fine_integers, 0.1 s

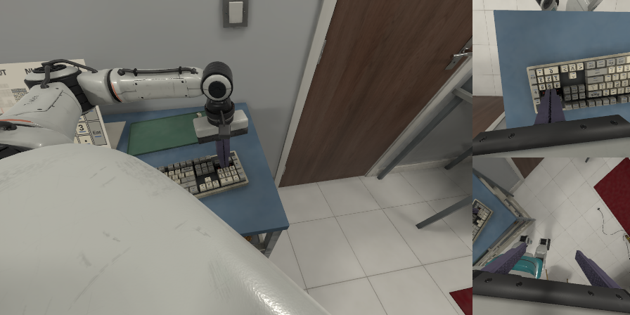R 313 -201 1265, 0 0 -100, 0 -100 0, 128. L 381 323 895, 0 0 -100, -86 51 0, 2. Base. Head 41 49. Camera 128 51 1337, 50 44 -75, 66 -75 0
31300,-20071,126489,-31411,-4,-22,12800,38080,32348,89532,-15603,27248,21,218,0,0,0,7197,8493

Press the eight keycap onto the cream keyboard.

31393,-20015,126519,-31414,-2,-6,12800,38417,33031,91650,-15587,27222,3,2519,16,2,-1,7196,8494
